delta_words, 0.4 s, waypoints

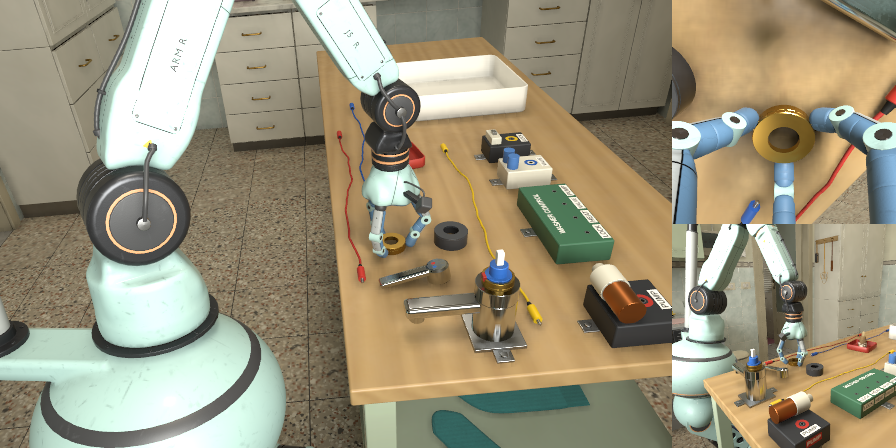R 58 547 796, -1 100 0, -100 -1 0, 47, tips 0 -31 146, 27 16 147, -28 16 147. Base. Camera 562, -4 54 84, 100 7 0

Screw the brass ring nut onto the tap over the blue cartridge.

R up 25 near 1 tipaway 0 close 18t500522491i473484486m528484486 B500500500
